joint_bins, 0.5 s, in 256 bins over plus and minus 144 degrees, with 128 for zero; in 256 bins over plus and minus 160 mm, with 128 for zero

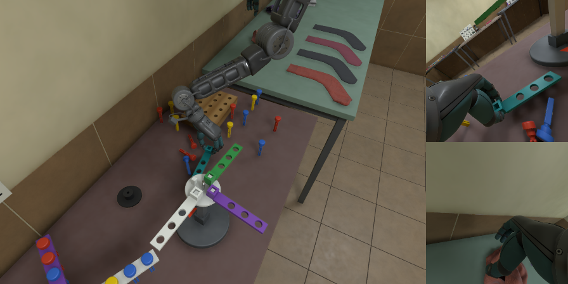R joints -30 12 -28 135 -41 -97 77, 282 -210 248, 0 0 -100, 57 -82 0, 60, tips 15 9 124, 21 84 125, 4 84 125, -12 85 122. L joints 7 17 33 55 -14 -98 139, 250 591 46, 1 1 -100, 100 -9 1, 18, tips 15 -31 124, 23 -65 125, 6 -64 125, -10 -41 57. Torso joints 571. Base. Camera 47 1211 797, 20 -65 -74, -95 -31 2

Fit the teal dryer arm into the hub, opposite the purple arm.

128 128 128 128 128 128 128 159 128 128 128 128 128 128 128 128 128 128 128 128 118 131 124 146 131 125 114 10 128 128 128 128 128 128 128 128 128 128 127 127 128 128 128 128
